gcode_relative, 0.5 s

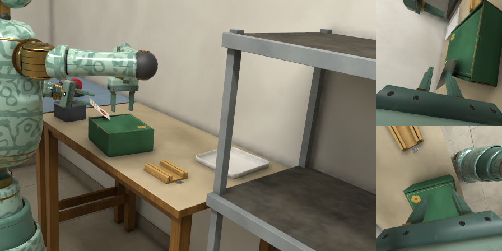R 441 -165 993, -1 0 -100, -96 28 1, 60. L 445 55 976, 75 -63 -18, -20 4 -98, 30. Base. Camera -592 -1500 1472, 69 65 -30, 70 -71 8

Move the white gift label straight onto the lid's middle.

T2 G91 G1 X-1.4 Y-0.5 Z-15.8 A0.0 B0.0 C0.0 S17.9
